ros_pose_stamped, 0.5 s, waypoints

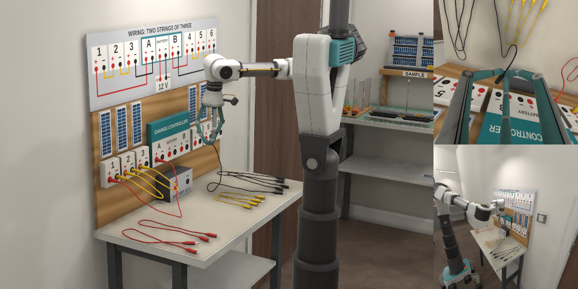R 556 -295 999, 10 -2 -99, 25 97 1, 4, tips 0 -12 199, 3 3 198, -8 5 198. Base. Camera -625 1631 1631, 49 -83 -27, -86 -51 0
pose: {position: {x: 0.5564, y: -0.2954, z: 0.9990}, orientation: {x: 0.127, y: 0.991, z: -0.003, w: 0.052}}
gripper: {position: 0.0044}
thumb: {thumb_x: 0.0000, thumb_y: -0.0123, thumb_z: 0.1993}
index: {index_x: 0.0026, index_y: 0.0032, index_z: 0.1983}
middle: {middle_x: -0.0077, middle_y: 0.0055, middle_z: 0.1984}
base: {forward: 0.0000, left: 0.0000, turn_left: 0.000}

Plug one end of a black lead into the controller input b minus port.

pose: {position: {x: 0.5994, y: -0.2905, z: 0.9693}, orientation: {x: -0.013, y: 0.998, z: 0.003, w: 0.062}}
gripper: {position: 0.0000}
thumb: {thumb_x: 0.0000, thumb_y: -0.0069, thumb_z: 0.1977}
index: {index_x: -0.0012, index_y: -0.0008, index_z: 0.1963}
middle: {middle_x: -0.0042, middle_y: 0.0018, middle_z: 0.1970}
base: {forward: 0.0000, left: -0.0001, turn_left: 0.000}
